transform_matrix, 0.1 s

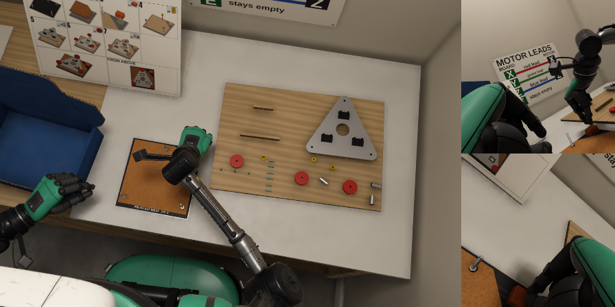R 473 -89 43, 0 -1 -100, 100 -7 0, 0, tips 14 38 125, 17 49 125, 6 43 72, -10 41 64, -21 40 58. L 315 130 133, 43 -63 -64, -60 34 -73, 0, tips 15 -36 125, 16 -57 125, 6 -44 74, -10 -40 66, -22 -39 60. Base. Camera 124 -239 1146, 30 4 -95, 12 -99 0
right matrix: 0.067 0.998 0.000 0.473 0.998 -0.067 -0.008 -0.089 -0.008 0.001 -1.000 0.043; gripper: 0.000; thumb: 0.014 0.038 0.125; index: 0.017 0.049 0.125; middle: 0.006 0.043 0.072; ring: -0.010 0.041 0.064; little: -0.021 0.040 0.058
left matrix: -0.677 -0.595 0.433 0.315 -0.699 0.338 -0.630 0.130 0.229 -0.729 -0.645 0.133; gripper: 0.000; thumb: 0.015 -0.036 0.125; index: 0.016 -0.057 0.125; middle: 0.006 -0.044 0.074; ring: -0.010 -0.040 0.066; little: -0.022 -0.039 0.060
base: 0.000 0.000 0.000

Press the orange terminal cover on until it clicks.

right matrix: 0.067 0.998 0.000 0.472 0.998 -0.067 -0.008 -0.089 -0.008 0.001 -1.000 0.040; thumb: 0.015 0.043 0.124; index: 0.017 0.051 0.125
left matrix: -0.676 -0.595 0.434 0.315 -0.701 0.339 -0.628 0.130 0.227 -0.729 -0.646 0.133; thumb: 0.015 -0.036 0.124
